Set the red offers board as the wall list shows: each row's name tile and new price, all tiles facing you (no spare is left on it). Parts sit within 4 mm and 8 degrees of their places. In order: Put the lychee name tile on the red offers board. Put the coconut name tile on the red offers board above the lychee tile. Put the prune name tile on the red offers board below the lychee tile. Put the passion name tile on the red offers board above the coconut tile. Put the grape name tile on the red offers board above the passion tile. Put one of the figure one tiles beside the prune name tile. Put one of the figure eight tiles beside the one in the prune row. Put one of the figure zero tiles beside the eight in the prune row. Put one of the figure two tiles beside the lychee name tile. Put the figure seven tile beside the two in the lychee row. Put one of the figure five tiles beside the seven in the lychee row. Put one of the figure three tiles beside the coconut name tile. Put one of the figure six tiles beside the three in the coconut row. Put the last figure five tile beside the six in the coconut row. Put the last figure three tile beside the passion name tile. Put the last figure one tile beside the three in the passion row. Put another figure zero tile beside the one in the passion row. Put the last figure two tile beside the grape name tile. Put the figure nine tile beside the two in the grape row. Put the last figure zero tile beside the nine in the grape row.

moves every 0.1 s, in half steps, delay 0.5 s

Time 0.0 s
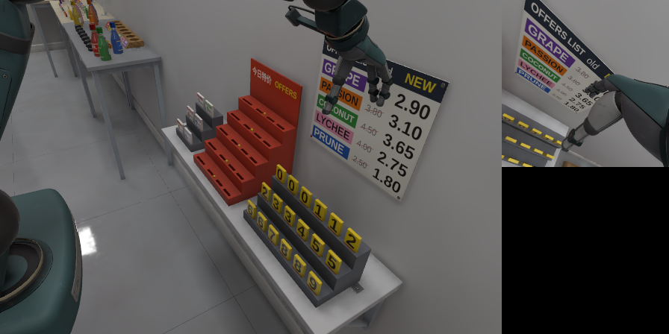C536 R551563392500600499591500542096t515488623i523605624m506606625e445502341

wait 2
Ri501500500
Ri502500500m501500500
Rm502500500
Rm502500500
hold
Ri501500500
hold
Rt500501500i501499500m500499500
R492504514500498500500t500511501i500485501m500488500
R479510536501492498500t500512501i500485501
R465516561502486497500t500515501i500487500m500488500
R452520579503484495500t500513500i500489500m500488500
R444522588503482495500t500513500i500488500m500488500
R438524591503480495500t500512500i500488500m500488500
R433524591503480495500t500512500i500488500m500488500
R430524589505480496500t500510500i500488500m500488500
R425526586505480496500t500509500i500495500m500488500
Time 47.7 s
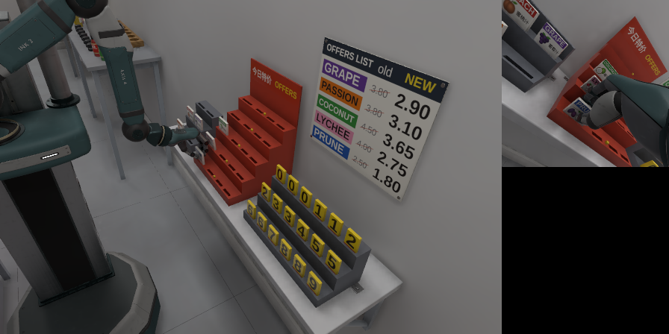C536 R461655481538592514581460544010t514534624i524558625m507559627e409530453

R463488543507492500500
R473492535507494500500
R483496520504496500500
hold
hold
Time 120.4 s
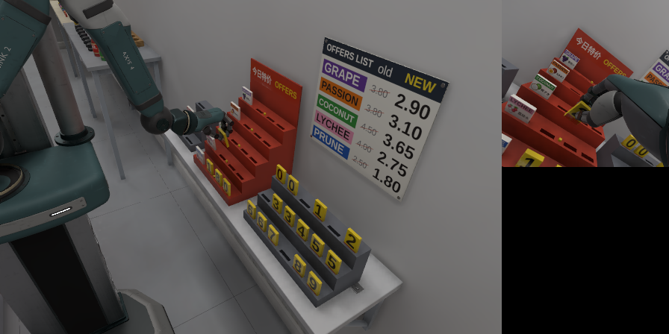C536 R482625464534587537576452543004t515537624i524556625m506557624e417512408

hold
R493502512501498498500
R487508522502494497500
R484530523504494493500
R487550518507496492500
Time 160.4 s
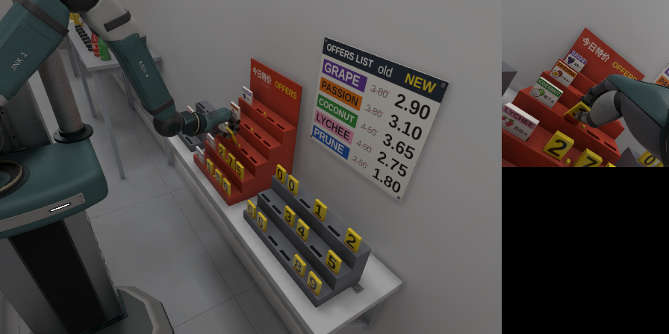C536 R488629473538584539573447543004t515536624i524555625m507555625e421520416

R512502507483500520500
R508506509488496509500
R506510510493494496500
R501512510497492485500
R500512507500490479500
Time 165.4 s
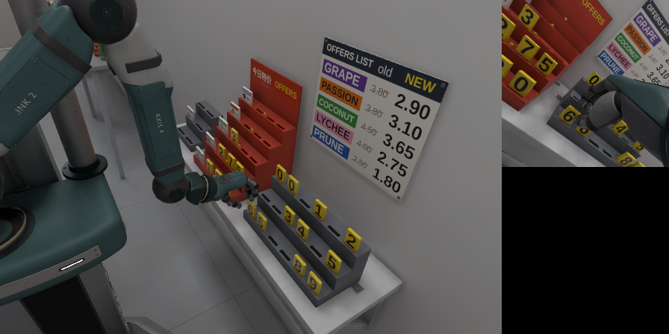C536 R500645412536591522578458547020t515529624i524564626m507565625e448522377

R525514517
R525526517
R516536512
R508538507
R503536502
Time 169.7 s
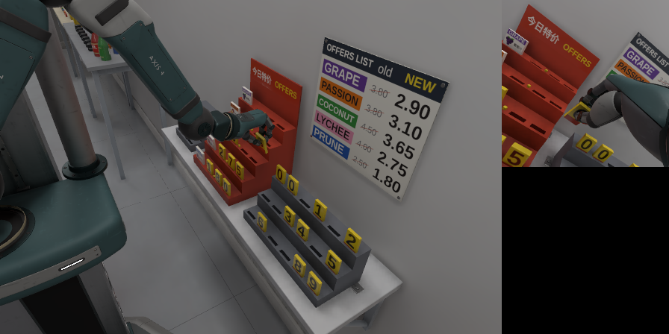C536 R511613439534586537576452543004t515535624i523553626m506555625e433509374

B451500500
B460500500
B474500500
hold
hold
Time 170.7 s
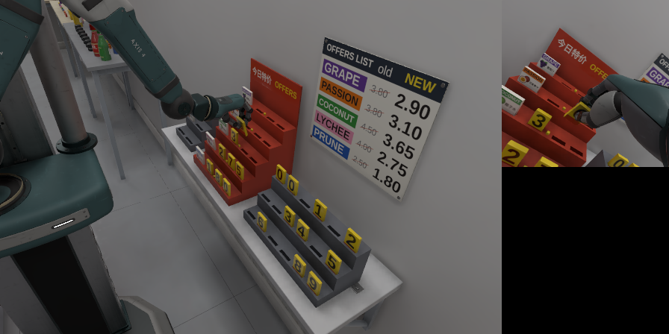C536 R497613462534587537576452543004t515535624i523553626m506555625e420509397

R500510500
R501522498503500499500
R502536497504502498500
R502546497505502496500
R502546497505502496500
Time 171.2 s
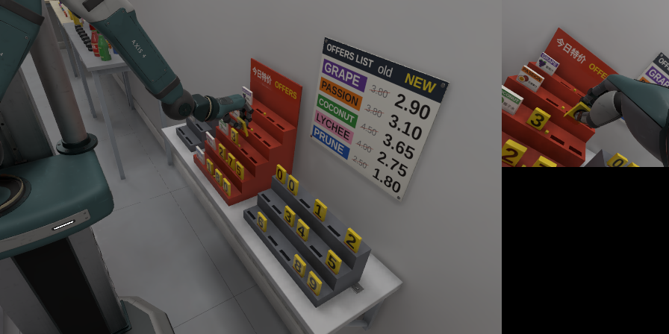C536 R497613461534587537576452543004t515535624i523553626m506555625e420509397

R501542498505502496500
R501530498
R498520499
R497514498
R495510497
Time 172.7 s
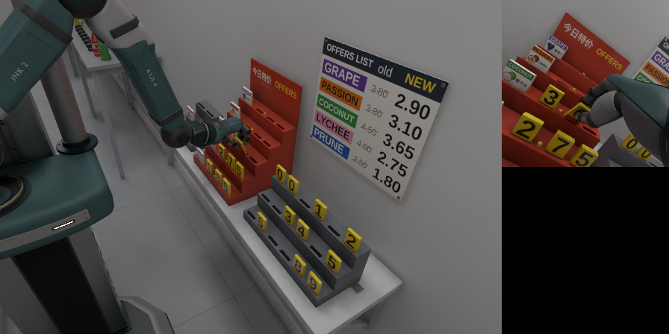C536 R496629460536584540576449540004t515535624i523553625m506555625e429519403

R508506509486496508500
R506508510491492495500
R501512510496490484500
R499512509500490479500
R500508504502494485500
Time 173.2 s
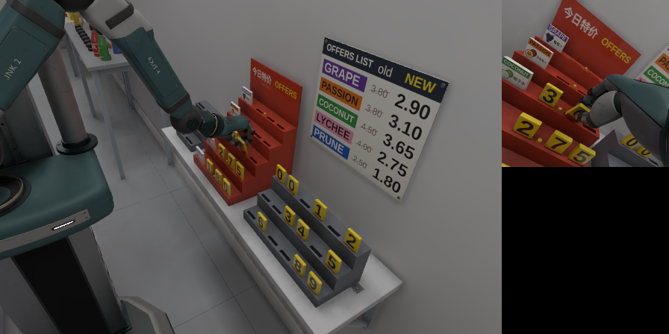C536 R498629460522593530583466543003t515535624i523553625m506555625e427516401

R501504503
Ri499491497m500497499
hold
Rt501508498i499493498m500498499
R500500500t500503499i499498499m500499499
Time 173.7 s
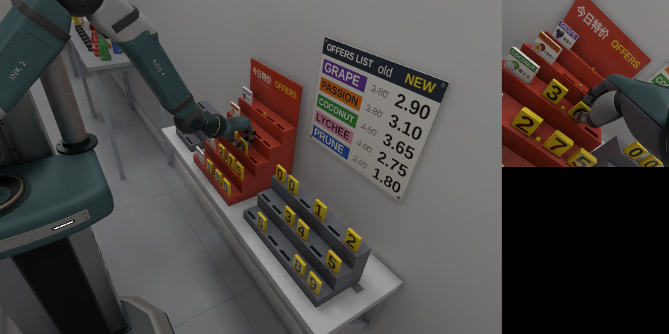C536 R499632462528592527577462551004t516535624i524554626m506554625e428518403

R498500499t500499500i499501500m500501500
Rt500497500i500504500m500503500
R497498501t500495500i500506500m500505500
R497484501t499492500i499512500m500509500
R498468499t499496500i499508499
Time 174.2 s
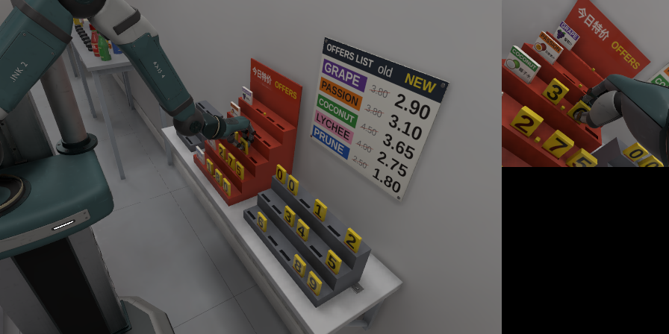C536 R499632462529592527577461551004t516535624i525554626m507554625e429519403

R498454496t499499500i499504499
R495454488499500497500
R487476458498502496500t500501500i500499500
R479504428496506495500
R482530416496508495500
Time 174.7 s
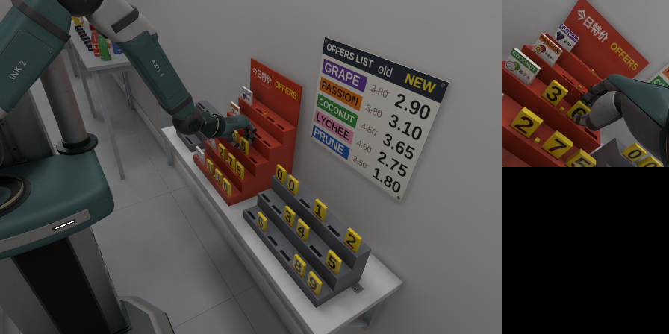C536 R499630462529592527576461551019t516529624i524563626m507562625e428518403

R489546420496510495500
R497548441498508496500
R502538462498506496500
R503520479
hold
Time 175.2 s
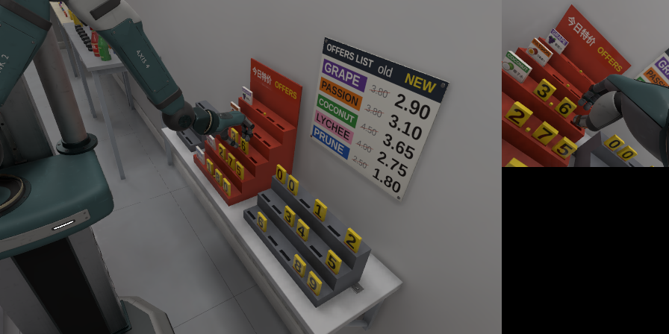C536 R496624451533591525577459550021t515529624i524565625m507565625e423512397

hold
hold
hold
B503500500
B510500500
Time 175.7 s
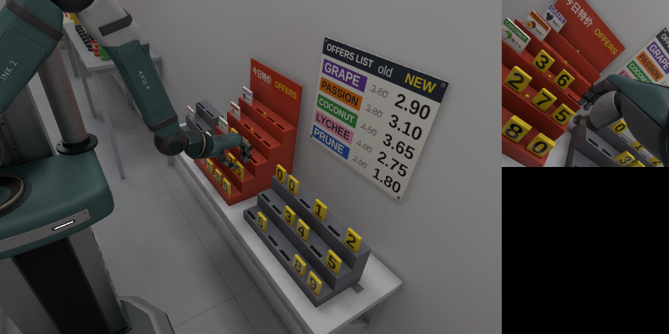C536 R496633440536591522578458546021t515529624i524564625m507565625e429515396

B521500500
B532500500
B542500500
B550500500
B557500500
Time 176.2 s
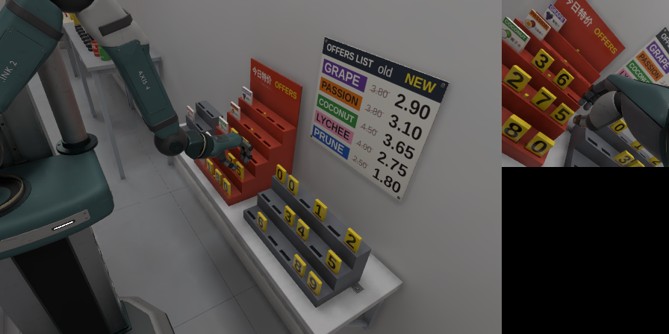C536 R496633440536591521578458547021t515529624i524564625m507565625e429515396

B562500499
B566500499
B569500500
B571500500
B570500500
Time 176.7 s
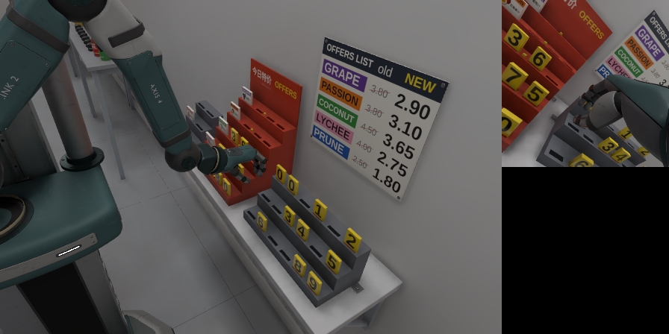C536 R507633422536591521578458547021t515529624i524564625m507565625e439515380

B567500499
B562500500
B556500500
B549500500
B541500499
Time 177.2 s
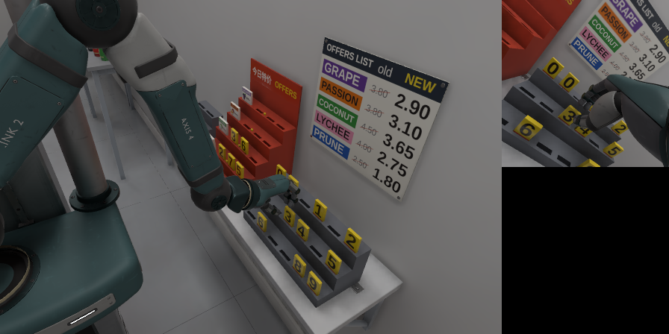C536 R525633391536591522578458546021t515529624i524564625m507565625e457515351

B531500500
B521500500
B511500500
hold
hold
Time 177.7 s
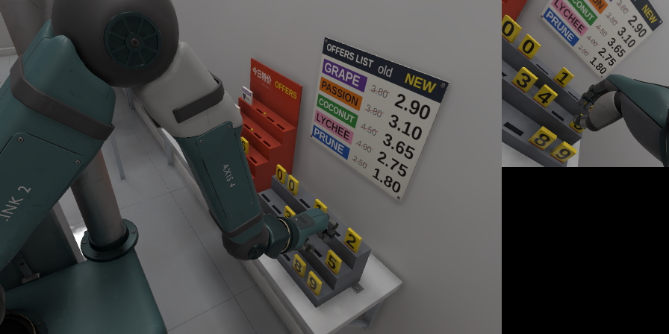C536 R541633366536591522578458546021t515529624i524564625m507565625e473515324

R511506513500500500500
R522514522500498500500
R523526520
R514534515
R505538507
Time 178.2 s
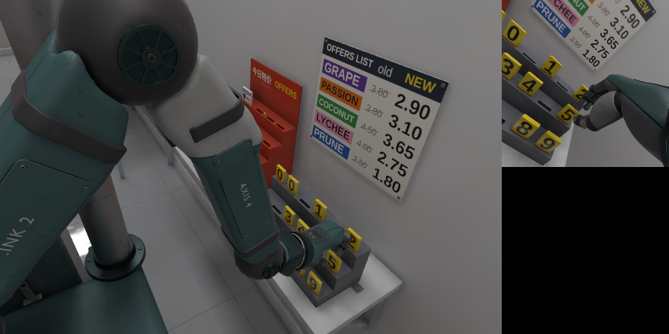C536 R545633359536591522578458546021t515529624i524564625m507565625e478515315

R502536501
R500524500
hold
hold
hold
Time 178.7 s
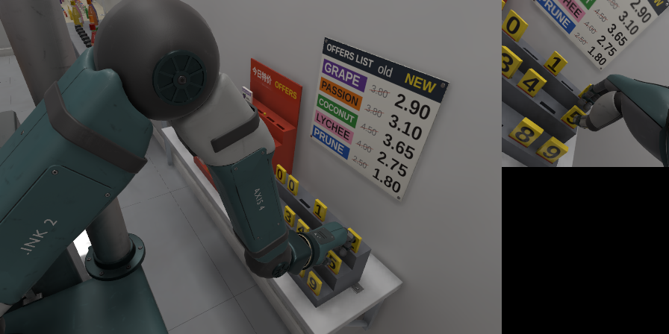C536 R549639363536591522577458547021t515529624i524564625m507565625e482520318

hold
hold
R501498498
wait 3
Rt500505500i500495500m500495500
hold
Rt500505500i500495500m500495500
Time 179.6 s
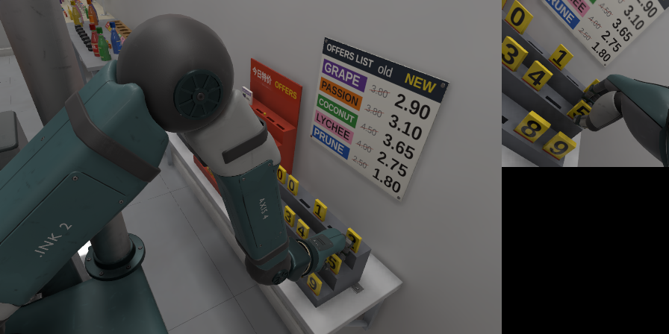C536 R549643363536591522577458547021t515529624i524564625m507565625e485524320

Rt500505500i500495500m500495500
Rt500505500i500495500m500495500
Rt500505500i500494500m500495500
Rt500502499i500499499m500499499
Rt500506498i499498499m499498499
Rt501511496i499496498m499497498
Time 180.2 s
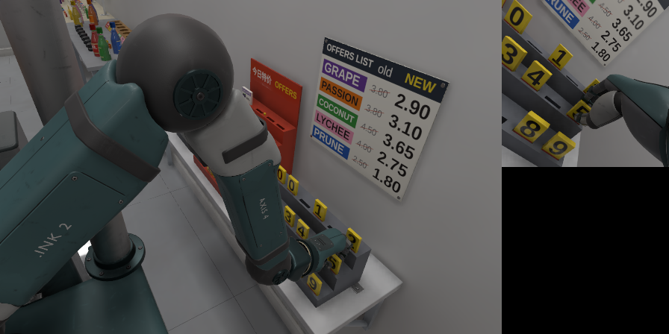C536 R549643363536591522577458547011t515534625i524559625m507560625e485524320

Rt501512496m499496498
R498492499i499494498m500495498
R498480499
R495468497
R490464494
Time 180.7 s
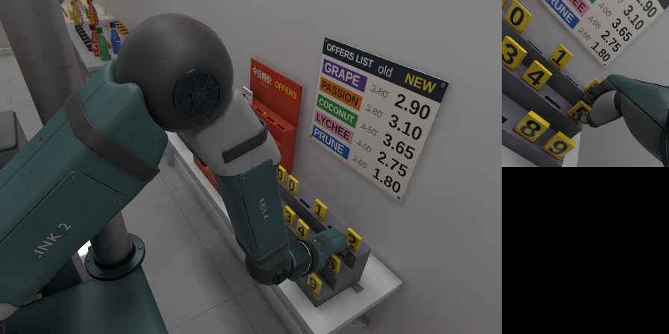C536 R549643363536591522577458547006t515536625i524557626m506557625e485524320

R488454493504502500500
R490438494509504501500
R492426509512502500500
R492424537512498500500
R493430560512494500500
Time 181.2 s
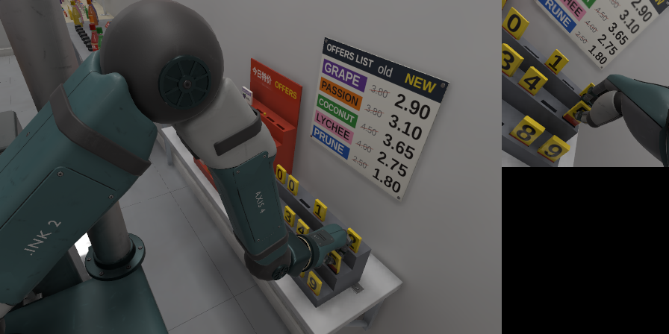C536 R548639363536591522577458547004t515537624i524556625m507556625e483521319

R494438570511492502500
R497456565511494502500
R499474553509496501500
R501490533506498501500
R500498516
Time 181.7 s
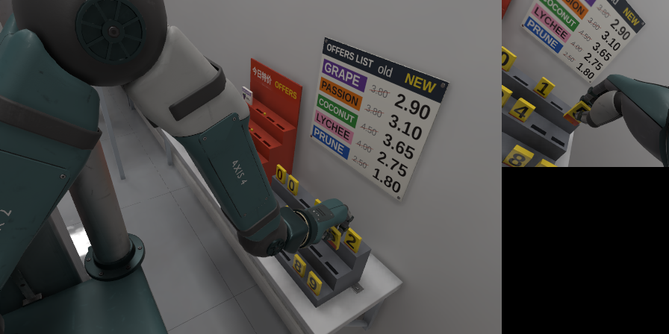C536 R546622367536589529578454543004t515537624i524556625m507556625e473511314

hold
hold
hold
B498500500
B490500500
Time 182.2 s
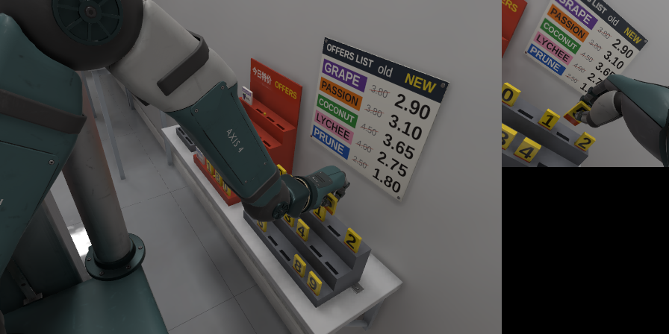C536 R545613380534587537577452543004t515537624i524556625m507556625e468509316

B479500500
B467500500
B456500500
B447500500
B441500500
B435500500
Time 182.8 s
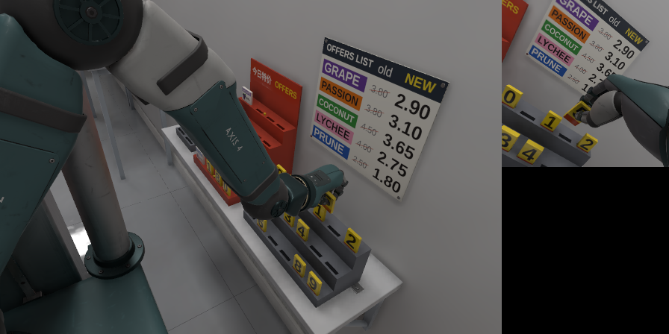C536 R544613382534586537577452543004t515537624i524556625m507556625e468509317

B432500500
B431500501
B433500501
B435500500
B441500500
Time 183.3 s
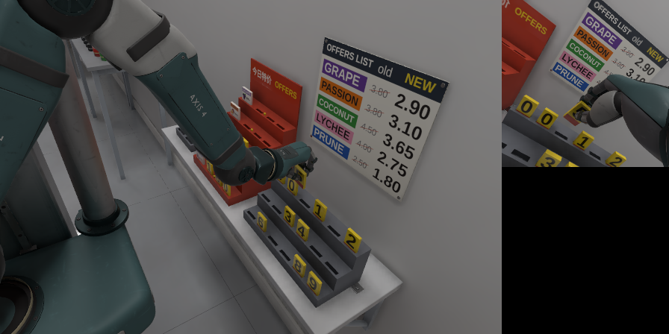C536 R531613405534587537577452543004t515537624i524556625m507556625e455509337

B448500500
B457500500
B467500500
B478500500
B489500500
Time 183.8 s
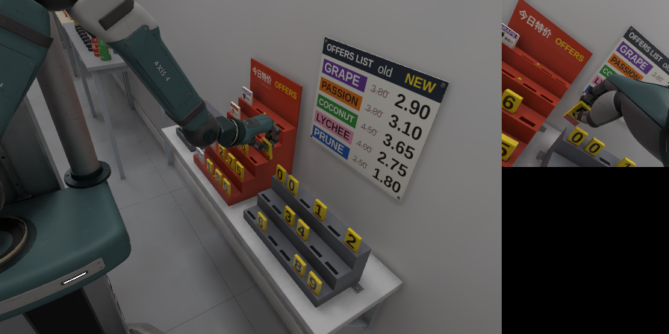C536 R512613435534587537577452543004t515537624i524556625m507556625e437509368

hold
hold
hold
hold
hold
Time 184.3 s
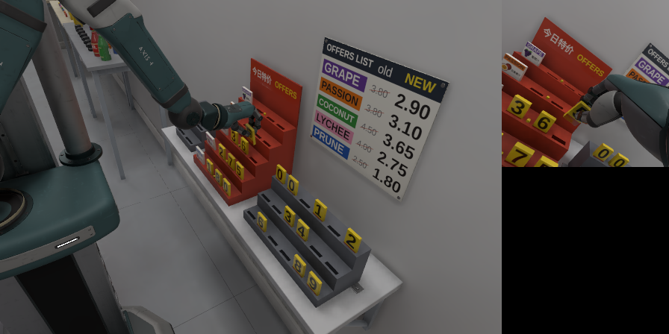C536 R503613451534587537576452543004t515537624i524556625m507556625e426509386

hold
R501510498501500498500
R502522497503500495500
R503538495505500491500
R504548493507502488500
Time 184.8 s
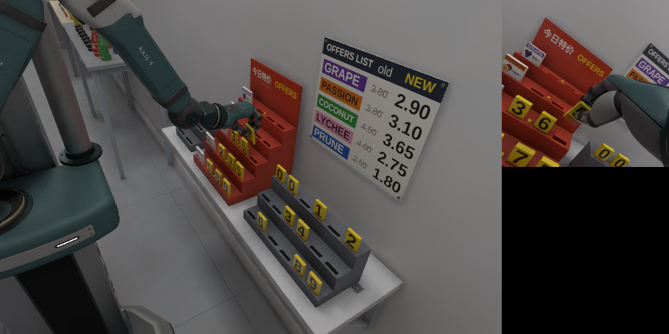C536 R503613451534587537577452543004t515537624i524556625m507556625e426509386

R504548493509502489500
R504542493505502491500
R500532496503500495500
R499522497
R497514498
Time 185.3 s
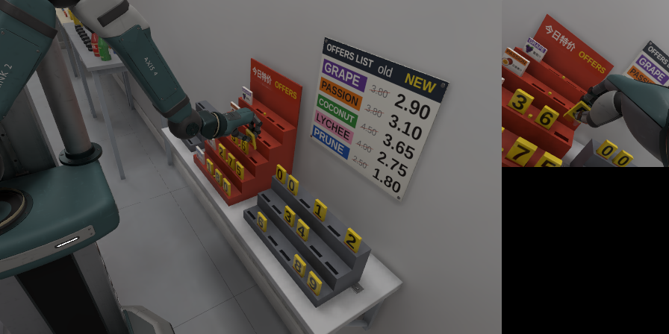C536 R504619450538584539574447541004t515537624i524556625m507556625e429512388

R495508497
R493504496
R493504496
R493504496
R493504496
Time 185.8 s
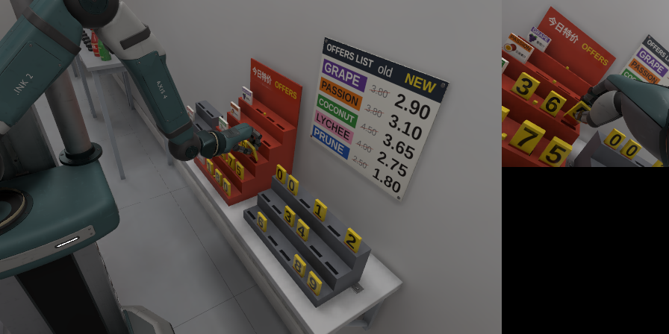C536 R504628449542580542572442539004t515537624i524556625m507556625e437521393

R498500496494500506500
R505498499490500513500
R509496501490502517500
R511498502489502519500
R512500503486502520500
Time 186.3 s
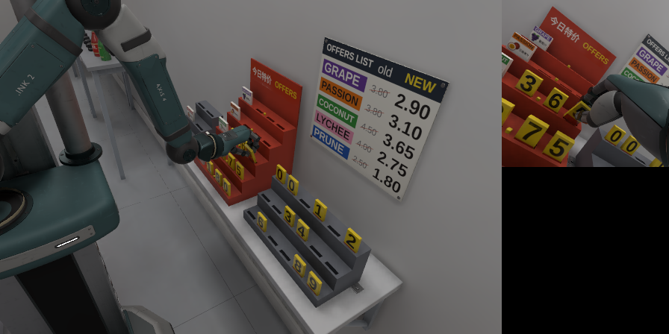C536 R503629448542580542572442539004t515537624i524556625m507556625e437521394

R512502507483500520500
R510504510484496516500
R507506511485494505500
R504510509491492492500
R499512509498490483500
